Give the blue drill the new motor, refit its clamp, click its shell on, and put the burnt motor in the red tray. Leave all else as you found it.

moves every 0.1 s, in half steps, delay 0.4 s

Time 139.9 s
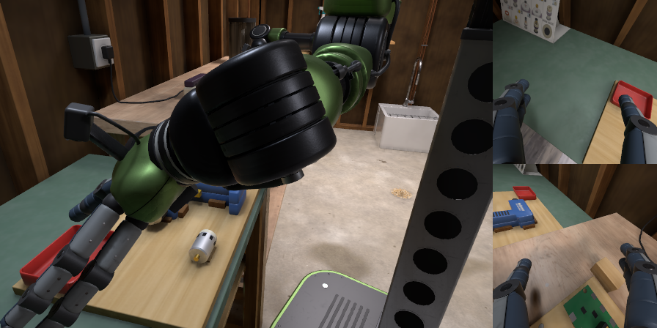C526 R486558497427550453435471570126t500425646i512574647m488574647e586513489 L460554306427565481476502597126t500575645i512426647m488426647e542516378

R502498500 L502498500
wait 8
R502500500500502500500t500501500i500499500m500499500 L500498502498502500500t500499500i500501500m500501500
R501498494498508498500t500509500i500491500m500491500 L487496506490508504500t500491500i500509500m500509500
R497498484497516496500t500512500i500488500m500488500 L468494516481518505500t500488500i500512500m500512500
R494498479495522495500t500511500i500489500m500489500 L440488529467532510500t500489500i500511500m500511500
R494498475495526493500t500510499i500490499m500490499 L415482545454544514500t500489500i500511500m500511500
R492498475493526493500t500511500i500489500m500489500 L394478565442558518500t500492500i500506500m500506500
R494498477495526493500t500511500i500489500m500489500 L383474584433566524500t500487501i500510501m500510501
R492498477495526493500t500512500i500488500m500488500 L382472602431572526500t500499500i500502500m500502500
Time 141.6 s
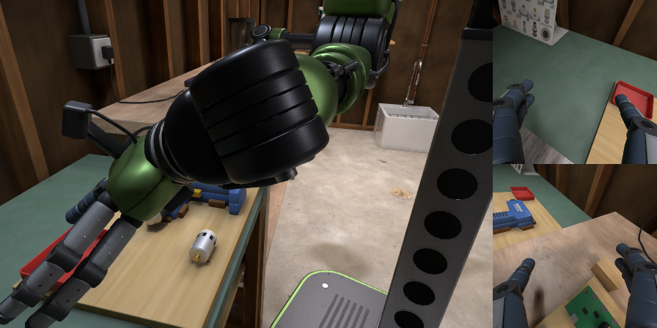C526 R485557496426551455437472572115t500433646i512565647m488565647e588514488 L458554307425563481480505598116t500567646i512434647m488434647e541516378

R494496477495526495500t500511500i500489500m500489500 L388472615432576528500t500498500i500502500m500502500
R494496477493528495500t500511500i500489500m500489500 L400474625436576527500t500477498i500517500m500517500
R494496475493526495500t500501500i500499500m500499500 L410476634438578529500t500499499i500501499m500501499
R494498475493526493500t500514498i500490499m500490499 L421478640440578531500t500487499i500511500m500511500
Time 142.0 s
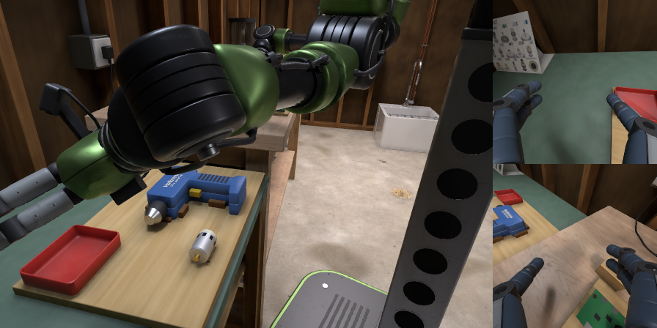C526 R484557493423553465447477582089t500446646i512552647m488552647e592515484 L442550316415551487506534594094t500555646i512445647m488445647e539516377

R492498475495526493500t500503500i500497500m500497500 L433482648442578530500t500512499i500493499m500493499
R492498477495526493500t500504500i500495500m500495500 L446486654444580530500t500509500
R492496477495526495500t500518496i500485498m500485498 L455488658445580532500
R494496477495526495500t500501500i500499500m500499500 L467492660447582532500
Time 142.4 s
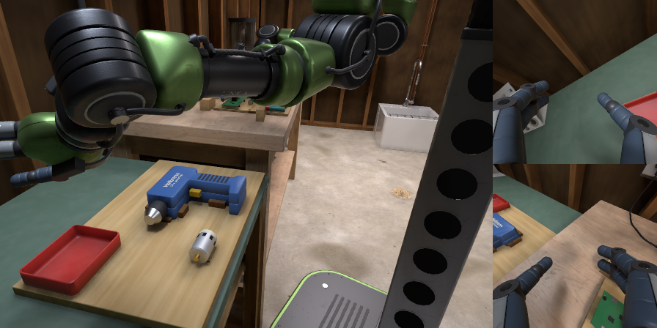C526 R482557489420555475460481590066t500458646i512541647m488541647e597516481 L423546336407536509533568565070t500541646i512455647m488455647e535515376

R494496477495526495500t500496500 L478494662447582534500
R492496477495526493500 L490498662447584534500
R492498475493526493500 L500502664447586536500
R492498475493526493500 L512508662447588536500
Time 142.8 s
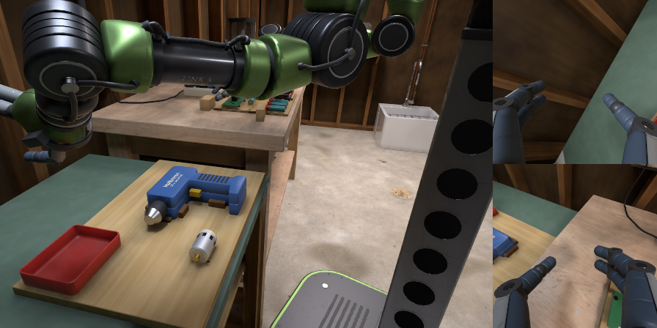C526 R480557485420558485473486595050t500467645i512534646m488534646e600516479 L413544362413529540540589522086t500552646i512449647m488449647e530515377

R492498475493526495500 L522512661449590535500
R492496477495526495500 L531516655449592535500
R492496477495526493500 L538518648449592535500
R492496477495526493500 L545522638450592537500
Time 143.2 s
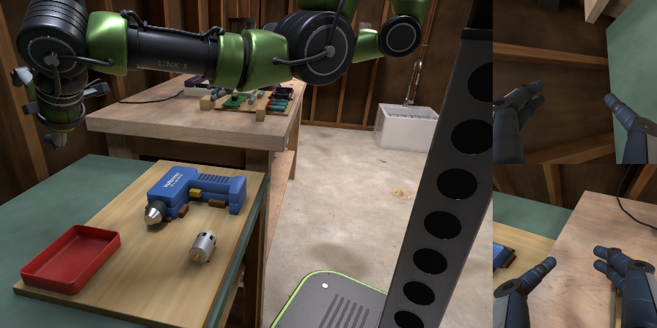C526 R478557481421561496487489599055t500463645i512535647m488535647e603516477 L410543389433530568521595478088t500553646i512448646m488448646e526514379

R492496475495526493500 L547522632450592537500
R492496475495526495500 L550522623450592539500
R492496475495526495500 L553522615452592539500
R492498477493526495500 L553522606452592539500
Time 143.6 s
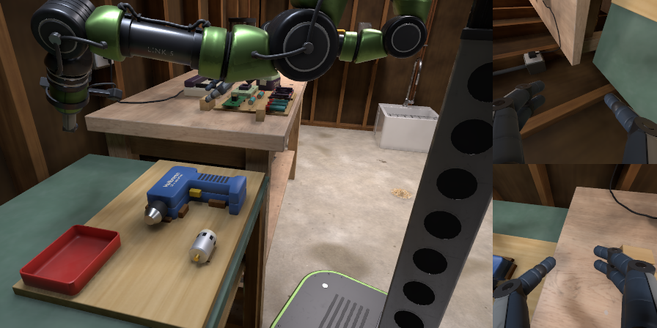C526 R476557477424564507503493600055t500463645i512536647m488536647e605516477 L415547418471545584478583448088t500553646i512448646m488448646e522513384

R492498475493526493500 L552520601452592539500
R492498475493526493500 L549516595452592541500
R490496475495526493500 L548514589452590541500
R490496477495526493500 L543510584453590543500
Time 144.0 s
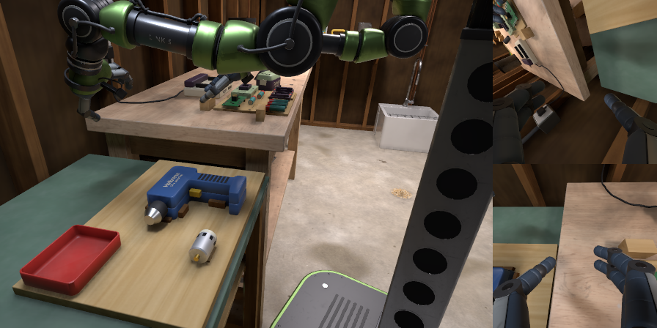C526 R475557474427567515516495599056t500463645i512536647m488536647e605516477 L423551436498563578440561449088t500553646i512448646m488448646e520513388

R490496477495526493500 L540504580453588543500
R492496475495528493500 L534498575456582540500
R492496475495528493500 L530494566460574537500
R490496475495526495500 L521492553469558530500
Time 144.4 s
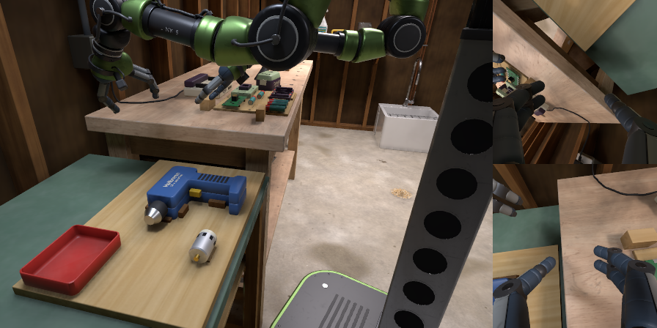C526 R473557470433570523531498595056t500463645i512536647m488536647e602516476 L431555452517583552409533477088t500553646i512448646m488448646e518512395

R490498477495524495500 L517492540478544524500
R493496483495518497500 L510494525488526514500
hold
R501498496
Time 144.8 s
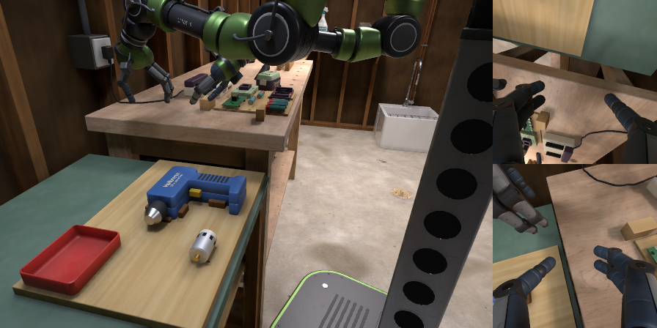C526 R471556467440574531545499589056t500463645i512536647m488536647e598516476 L437556464513597521402510518088t500553646i512448646m488448646e519511402

hold
L502498500500500500500
hold
hold
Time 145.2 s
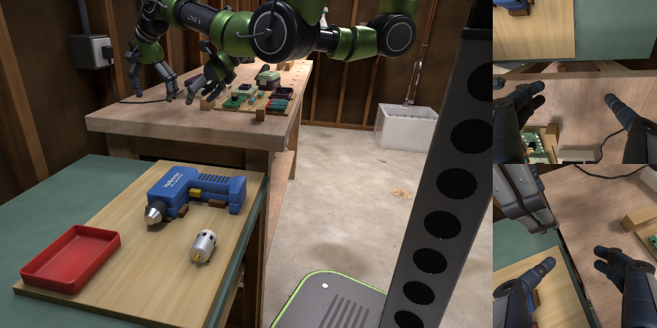C526 R470556464446576535555500584056t500463645i512536647m488536647e595515475 L438555469506599509407502536088t500553646i512448646m488448646e519510404

hold
R504498501 L504498499
hold
hold
L504496499
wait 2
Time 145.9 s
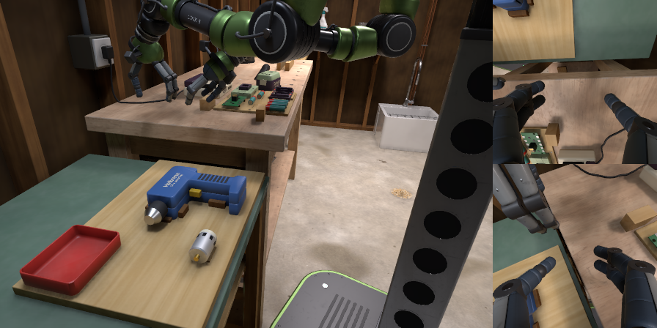C526 R470556464446576535555500583056t500463645i512536647m488536647e595515475 L438555469506599509407502536088t500553646i512448646m488448646e519510404

hold
B497500504
B490499516
R504498497 B478498534
B468496551
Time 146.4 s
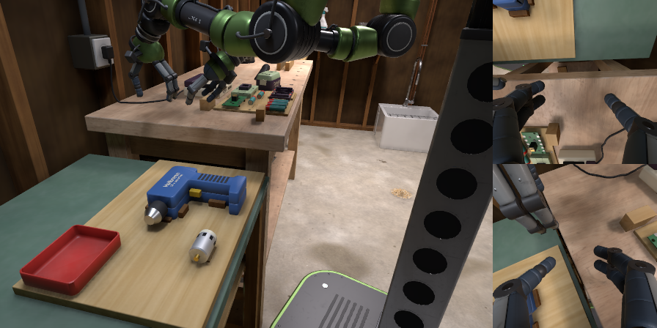C526 R470556464446576535555500583056t500463645i512536647m488536647e595515475 L439555469506599509407502536088t500553646i512448646m488448646e519511404

R511494492502500500500 B460495562
L509494494 B456494568
B456494568
B460495563
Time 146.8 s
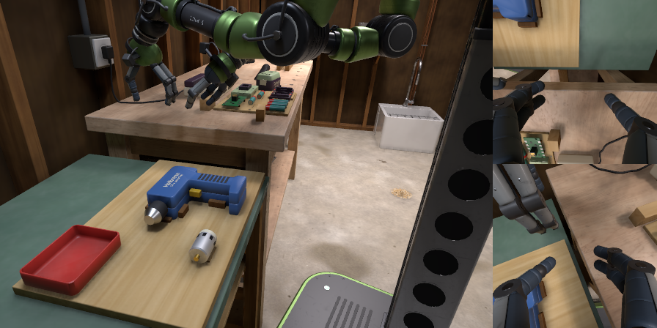C526 R472557454444577531550500587056t500463645i512536647m488536647e596515473 L440556457506599509405503530088t500553646i512448646m488448646e524511399

B468496552
B477497537
B489498519
hold
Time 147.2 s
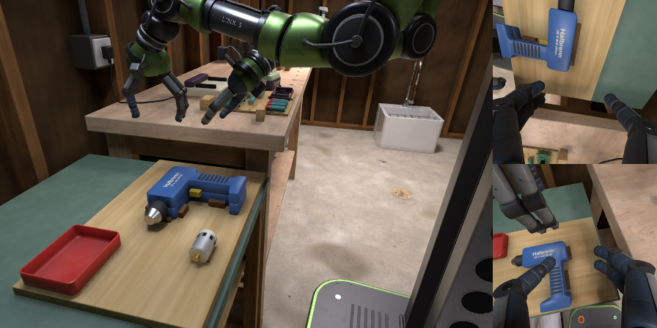C526 R486556421439576521532499595056t500463645i512536647m488536647e602515465 L454554418503599510401502511088t500553646i512448646m488448646e545511379

hold
hold
hold
hold
